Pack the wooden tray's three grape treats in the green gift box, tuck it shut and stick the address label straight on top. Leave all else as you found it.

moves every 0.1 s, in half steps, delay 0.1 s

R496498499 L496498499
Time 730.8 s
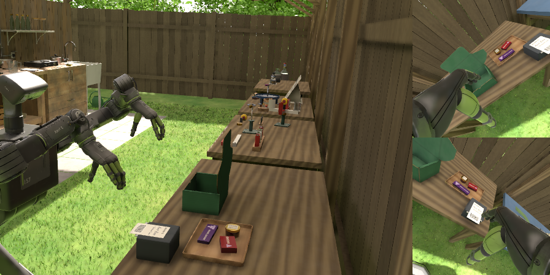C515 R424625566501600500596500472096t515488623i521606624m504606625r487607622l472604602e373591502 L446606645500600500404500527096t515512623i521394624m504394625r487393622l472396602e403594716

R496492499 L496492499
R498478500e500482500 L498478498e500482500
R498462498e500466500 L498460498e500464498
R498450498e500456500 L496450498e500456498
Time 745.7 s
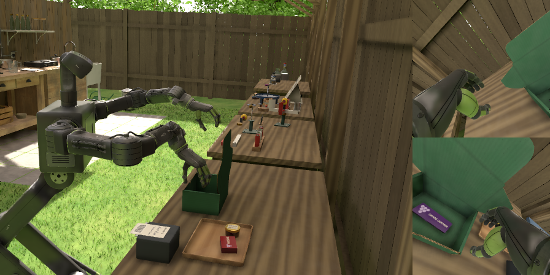C515 R496645624501600500597499476065t514507625i521587626m504587625r487587621l473589609e441597562 L511610715541591490412542521044t515483624i521424625m504424625r488423622l473421609e415592776

R495504386500492502500
R512506391500490500500
R532508395500488500500e447504455
R551510402500486500500e463502471
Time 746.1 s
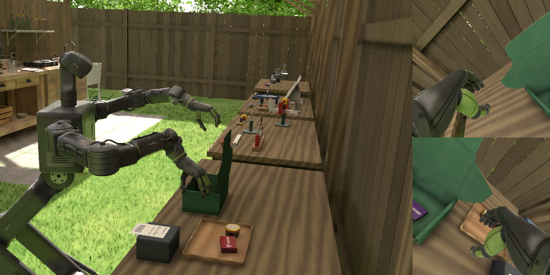C515 R497646600500600500598500482065t514507625i521587626m504587625r487587621l473589609e426600545 L511610714541591490412542521044t515483624i521424625m504424625r488423622l473421609e415592776

R564510411500486500500e487504490
R573512419500484500500e504510502
R579510421500484500500e515510510
R577510423500484498500e524508517
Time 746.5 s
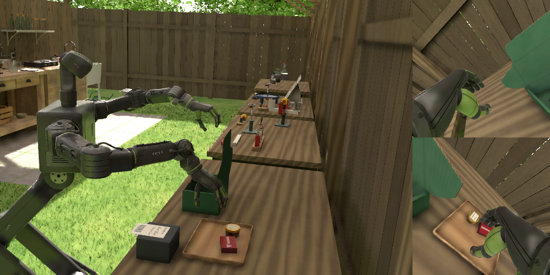C515 R512649581499600500600501493064t514507625i521587626m504587625r487587621l473589609e422600541 L511610714541591490412542521044t515483624i521424625m504424625r488423622l473421609e415592776

R574510427500484498500e533508526
R560510439498488498500
R546506456498490498500
R525500477
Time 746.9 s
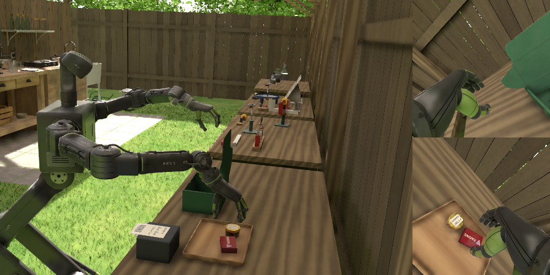C515 R527652566500600500600500503064t514507625i521587626m504587625r487587621l473589609e427602546 L511610714541591491412542521044t515483624i521424625m504424625r488423622l473421609e415592776

hold
hold
R498498502500500500500
R498498502
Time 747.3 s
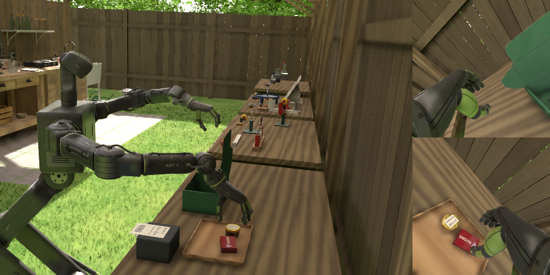C515 R529652564501600500600499505064t514507625i521587626m504587625r487587621l473589609e430603548 L511610714541591490412542521044t515483624i521424625m504424625r488423622l473421609e415592776

hold
R496500501
R492518497
R489538494
R489556494500502500500
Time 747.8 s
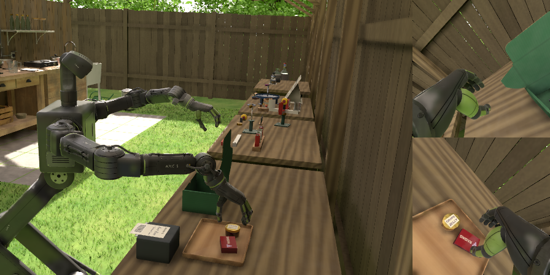C515 R529654564500600500600500505064t514507625i521587626m504587625r487587621l473589609e429604548 L511610714541591490412542521044t515483624i521424625m504424625r488423622l473421609e415592776

R490562497
R492560499
R496550499
R498536502
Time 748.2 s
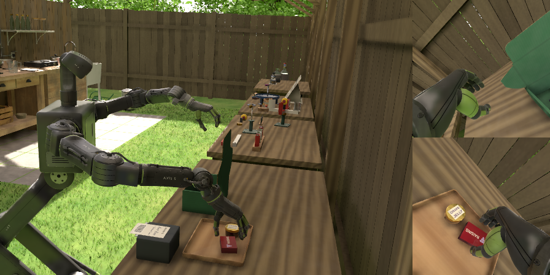C515 R527667562500600500600500504064t514507625i521587626m504587625r487587621l473589609e428609547 L511610714541591491412542521044t515483624i521424625m504424625r488423622l473421609e415592776

R498522502
R498508500
R498500500
hold
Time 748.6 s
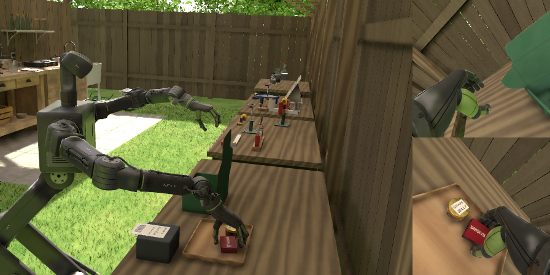C515 R527673562500600500600500504064t514507625i521587626m504587625r487587621l473589609e429612548 L511610714541591491412542521044t515483624i521424625m504424625r488423622l473421609e415592776

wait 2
R498496502
R498496504
hold
R498496502
R498496502
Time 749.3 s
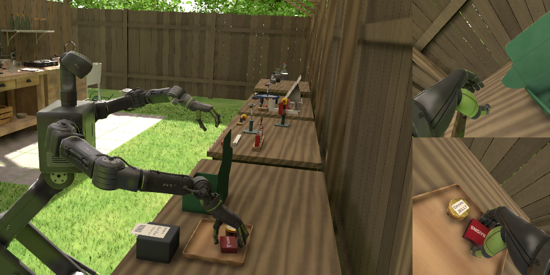C515 R527673563500600500600500504064t514507625i521587626m504587625r487587621l473589609e429612548 L511610714541591491412542521044t515483624i521424625m504424625r488423622l473421609e415592776

hold
Rt501504500i500496500m500495500r500495500l500497500
hold
Rt500504500m500495500r500495500l500497500
Rt500504500i500496500m500495500r500495500l500496500
Rt500504500i500496500m500495500r500495500l500496500
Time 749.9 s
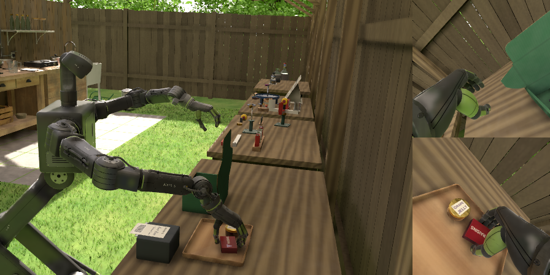C515 R527672563500600500600500504057t515510625i521583626m504582625r487582622l473586609e429612548 L511610714541591491412542521044t515483624i521424625m504424625r488423622l473421609e415592776

Rt500504500i500496500m500495500r500495500l500496500
Rt500504500i500495500m500495500r500495500l499496500
Rt500499500i500495500m500500499r500495500l500496500
Ri500494500m500501500r500501500l500496500
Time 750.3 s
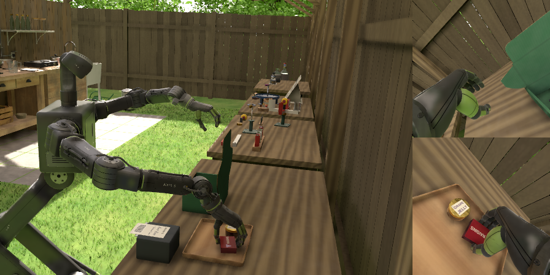C515 R527672563500600500600500504050t515513625i521578626m504577626r487577622l473581609e429612548 L511610714541591491412542521044t515483624i521424625m504424625r488423622l473421609e415592776

Rt500504499i500499499m500499499r500499500l500494500
Rt500511499i500498499m500497500
Rt501517498i500496499m500495499
R498492502t500514498i500494499e506492503
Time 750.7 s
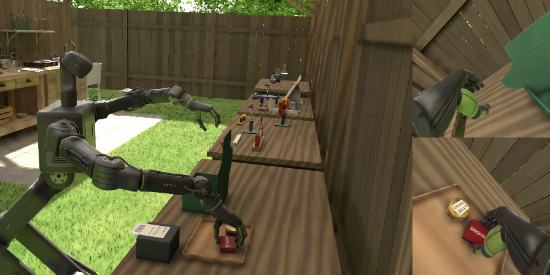C515 R527672563500600500600500504049t515513624i521577625m504577625r487576622l472574609e429612548 L511610714541591491412542521044t515483624i521424625m504424625r488423622l473421609e415592776

R498468502t500514498i500492499m500495499r500498499l500499500
R498440502
R496416501
R493400509
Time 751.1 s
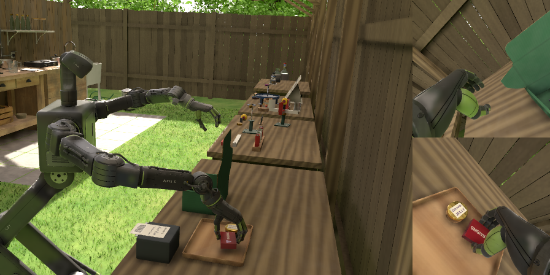C515 R527667563500600500600500504047t516515624i521577625m504576625r487576621l472573609e428608547 L511610714541591491412542521044t515483624i521424625m504424625r488423622l473421609e415592776

R480404530500502500500
R465422552498506500500e487464488 Le502502498
R452452572498508500500e487472488
R443478583500508500500
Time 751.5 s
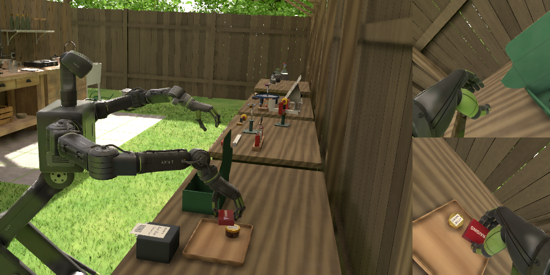C515 R523648569500600500600500502047t516515624i521577625m504576625r487576621l472573609e426601544 L511610714541591491412542521044t515483624i521424625m504424625r488423622l473421609e415592776

R438494589500510502500
R438496589500510502500
R440498591502510500500
R442498589502508500500
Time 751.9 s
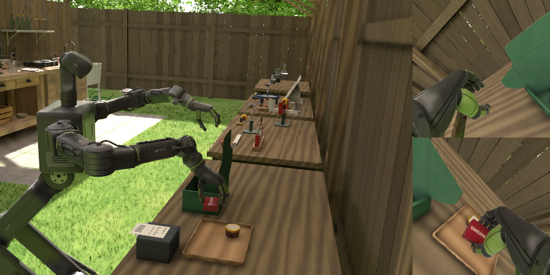C515 R511646587500600499600500495047t516515624i521577625m504576625r487576621l472573609e424599543 L511610714541591490412542521044t515483624i521424625m504424625r488423622l473421609e415592776

R442498591500508500500e522490519
R445496594500510500500 Le500498500
R461494598500510502500
R478494604500508502500t499513498m501495499
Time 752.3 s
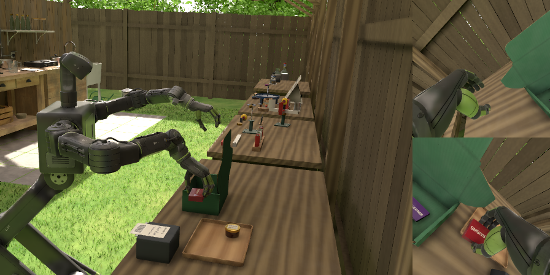C515 R498646606501600500599499488047t516515624i521577625m504576625r487576621l472573609e428598547 L511610714541591491412542521044t515483624i521424625m504424625r488423622l473421609e415593776

R495498604500506500500
R511494604500506500500
R521494604
R527496602502504500500
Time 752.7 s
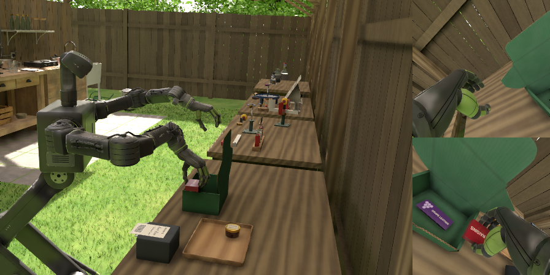C515 R497645629500600499599500483047t515514624i521576625m504576625r487576621l472573609e441597562 L511610715541591491412542521044t515483624i521424625m504424625r488423622l473421609e415592776

R532498599e543496600
R536500597500504500500
R538500596
R537502591500502498500
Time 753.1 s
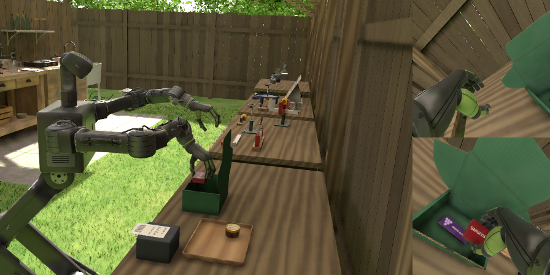C515 R504645651499600500598501480047t515514624i521576625m504576625r487576621l472573609e450596584 L511610715541591490412542521044t515483624i521424625m504424625r488423622l473421609e415592776

R530502577
R521500555500502498500
R511498528
R503498506
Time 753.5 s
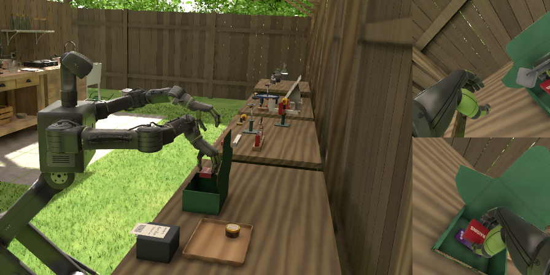C515 R511646668499600499598500479047t515514624i521576625m504576625r487576621l472573609e453598603 L511610715541591490412542521044t515483624i521424625m504424625r488423622l473421609e415592776

hold
hold
hold
hold
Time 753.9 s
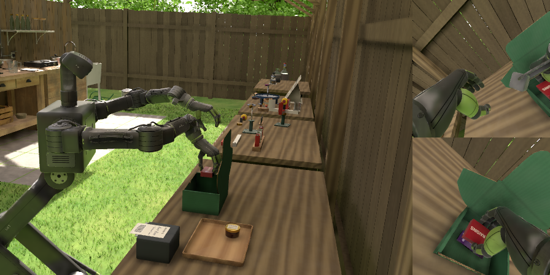C515 R511646669500600499598500479047t515514624i521576625m504576625r487576621l472573609e453598604 L511610715541591490412542521044t515483624i521424625m504424625r488423622l473421609e415592776

hold
R499498496
R499498494
hold
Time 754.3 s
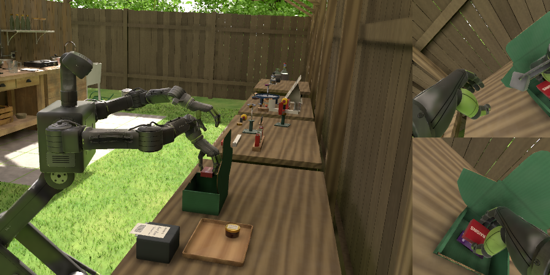C515 R511646669500600499598500479047t515514624i521576625m504576625r487576621l472573609e453598604 L511610715541591490412542521044t515483624i521424625m504424625r488423622l473421609e415592776

hold
hold
R495520493502502500500
R493544491e501520494
R495564491e499528494
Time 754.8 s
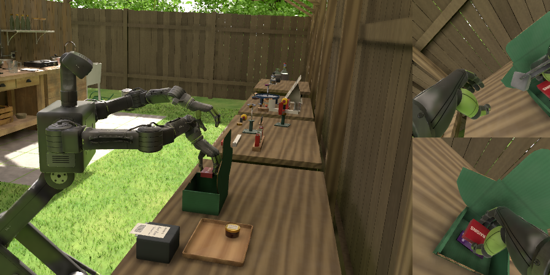C515 R511648668500600500598500478047t515514624i521576625m504576625r487576621l472573609e453599603 L511610715541591490412542521044t515483624i521424625m504424625r488423622l473421609e415592776

R497570496e500536502
R496572498e499538506
R496562499
R498542500
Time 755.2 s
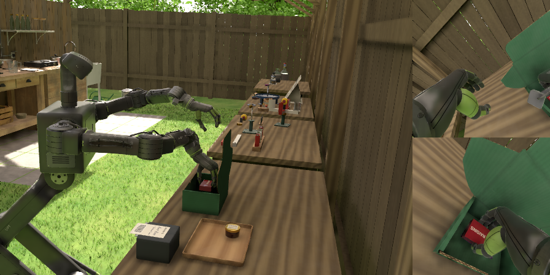C515 R511663667500600500598500478047t515514624i521576625m504576625r487576621l472573609e453606603 L511610715541591490412542521044t515483624i521424625m504424625r488423622l473421609e415593776

R498530498
R498510498t501513499m500494499r501499500
R496502498
hold
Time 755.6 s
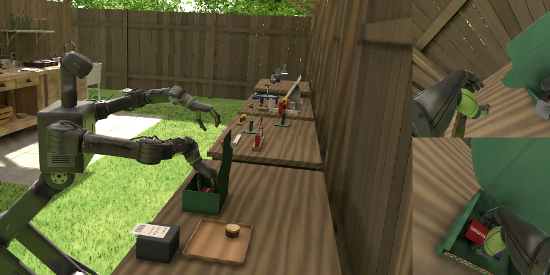C515 R511670667500600500598500478047t515514624i521576625m504576625r487576621l472573609e453610604 L511610715541591490412542521044t515483624i521424625m504424625r488423622l473421609e415592776

hold
R498498498t500510499i499495500m500496499
Rt500503500i500498500m500499500
Rt500499500i500501500m500501500r500501500l500501500
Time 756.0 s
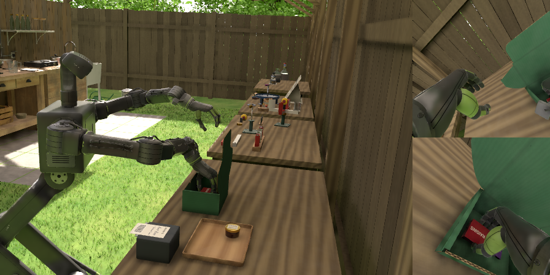C515 R511670667500600500598500478047t516514624i521576626m504576625r488576621l472573609e453610603 L511610715541591490412542521044t515483624i521424625m504424625r488423622l473421609e415592776

R498494498t500497500i500503500m500503500r500504500l500504500
R498470498t500495500i500505500m500505500r500506500l500506500
R498438498t500489500i500512500m500513500r500513500l501516500
R499408496t500492500m500511500
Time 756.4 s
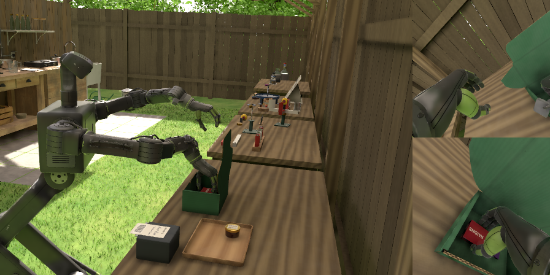C515 R511666667500600500598500478055t516510625i521581626m504580625r488581621l472578610e453609603 L511610715541591490412542521044t515483624i521424625m504424625r488423622l473421609e415592776

R495398489t499496500i500507500e502446488 Le502498498
R483414461500498500500m500502500l500503499e496448455
R469440429500496500500
R460470406500496500500
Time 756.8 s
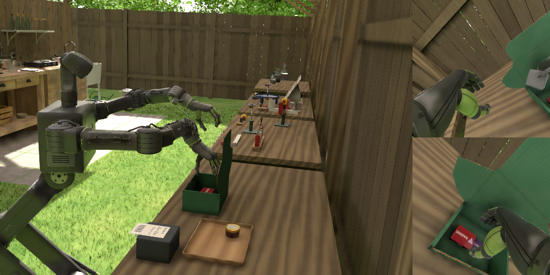C515 R508648662500600500598500479071t515504625i521590626m504590625r488590621l473589609e453598598 L511610715541591490412542521044t515483624i521424625m504424625r488423622l473421609e415592776

R457482398502494500500
R457494394500494502500r499500500
R461496394500492502500e457498398
R466498393500492500500l500501500e448498401
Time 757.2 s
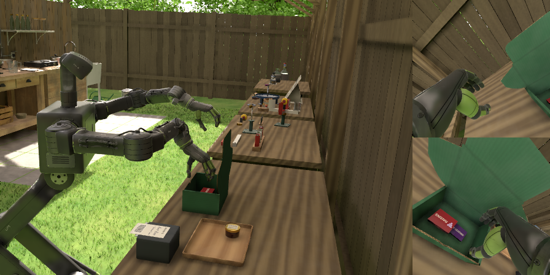C515 R500645640500600500599500483071t515504625i521590626m504590625r488590621l473591609e447597575 L511610714541591490412542521044t515483624i521424625m504424625r488423622l473421609e415592776

R470498389500494500500e438500401
R474504390500494502500
R480502391500492502500
R492502390500490500500
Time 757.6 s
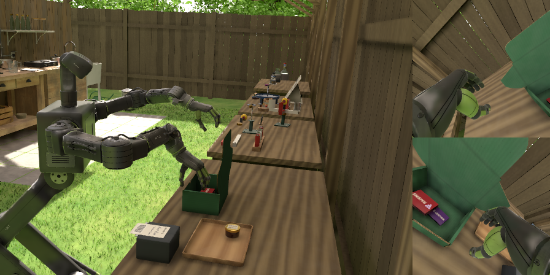C515 R494645617500600500599500488071t515504625i521590626m504590625r487590621l473592608e435597554 L511610715541591490412542521044t515483624i521424625m504424625r488423622l473421609e415592776

R506504392500486500500
R533506403500480500500e447502459
R559508417500476500500
R584508440500472500500
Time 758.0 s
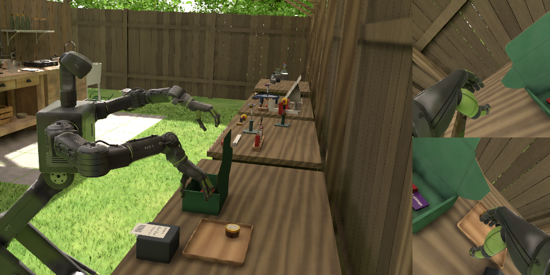C515 R499646595500600501600500501071t515504625i521590626m504590625r487590621l473592608e420599540 L511610714541591490412542521044t515483624i521424625m504424625r488423622l473421609e415592776

R598510460500470500500
R604510473500470500500
R602510479500472500500
R587506485500476498500
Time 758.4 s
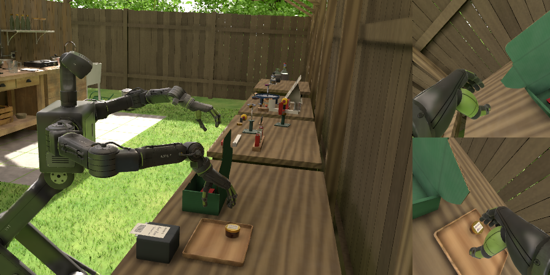C515 R520649586499600501598501522071t515504625i521590626m504590625r487590621l472592608e426601545 L511610714541591491412542521044t515483624i521424625m504424625r488423622l473421609e415592776

R564504492498480498500
R533500496
R508500501500496498500
hold
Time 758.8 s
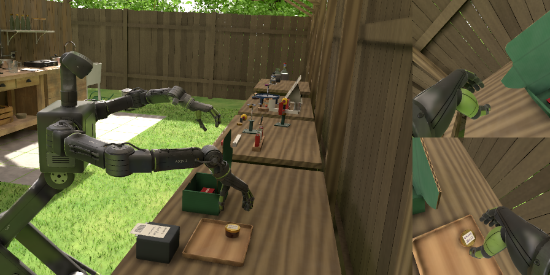C515 R532650584499600500595500532071t515504625i521590626m504590625r487590621l472592608e436603555 L511610714541591490412542521044t515483624i521424625m504424625r488423622l473421609e415592776

hold
hold
hold
R499496504
R499496504
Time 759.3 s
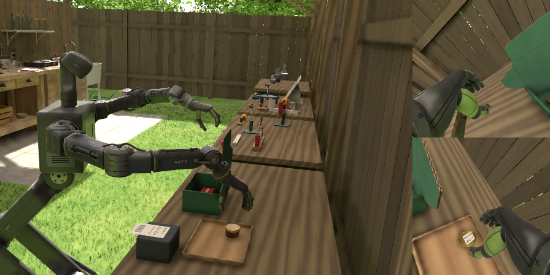C515 R532650584500600501595500533071t515504625i521590626m504590625r487590621l472592608e436604555 L511610714541591490412542521044t515483624i521424625m504424625r488423622l473421609e415592776

hold
hold
R498518500
R498542500498500500500
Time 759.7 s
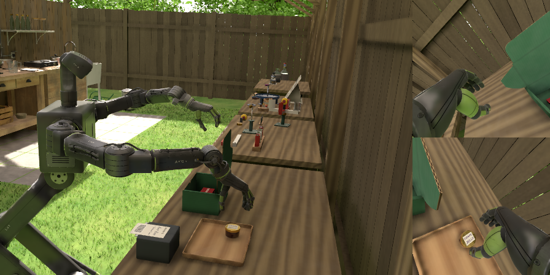C515 R532650584500600501595500533071t515504625i521590626m504590625r487590621l472592608e436604555 L511610714541591490412542521044t515483624i521424625m504424625r488423622l473421609e415592776

R498560500e505518507
R498564500
R498560500
R496550501
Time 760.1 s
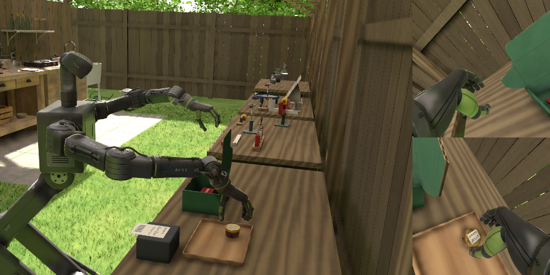C515 R532662584500600500595500533071t515504625i521590626m504590625r487590621l472592608e436607556 L511610714541591490412542521044t515483624i521424625m504424625r488423622l473421609e415592776

R496536501
R498522502
R498510500
R498500500
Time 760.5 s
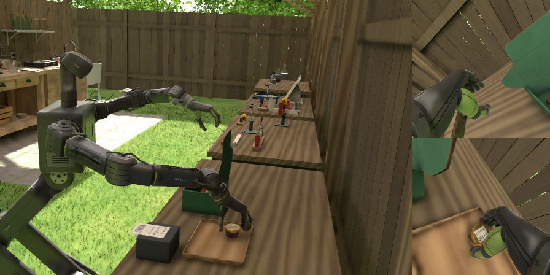C515 R532671584500600500595500533071t515504625i521590626m504590625r487590621l472592608e437612557 L511610714541591490412542521044t515483624i521424625m504424625r488423622l473421609e415592776

hold
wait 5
R496496499t500503500i500496500m500495500r500494500l500493501
hold
Rt500503500m500495500l500494500
